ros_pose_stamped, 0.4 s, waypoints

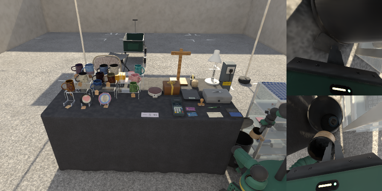R 412 -209 592, 20 -7 -98, -22 -98 3, 6. L 435 -176 32, 40 -47 -79, -8 -87 48, 0. Base. Camera -477 1239 1743, 82 -27 -51, -31 -95 0
right_pose: {position: {x: 0.4120, y: -0.2094, z: 0.5923}, orientation: {x: 0.988, y: -0.109, z: 0.104, w: 0.025}}
right_gripper: {position: 0.0064}
left_pose: {position: {x: 0.4348, y: -0.1761, z: 0.0315}, orientation: {x: 0.945, y: 0.012, z: 0.210, w: 0.252}}
left_gripper: {position: 0.0000}
base: {forward: 0.0000, left: 0.0000, turn_left: 0.000}

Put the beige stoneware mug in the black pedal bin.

right_pose: {position: {x: 0.4828, y: -0.2027, z: 0.5259}, orientation: {x: 0.983, y: -0.150, z: 0.102, w: 0.019}}
right_gripper: {position: 0.0069}
left_pose: {position: {x: 0.4345, y: -0.1761, z: 0.0276}, orientation: {x: 0.946, y: 0.012, z: 0.208, w: 0.250}}
left_gripper: {position: 0.0004}
base: {forward: 0.0000, left: 0.0001, turn_left: 0.000}
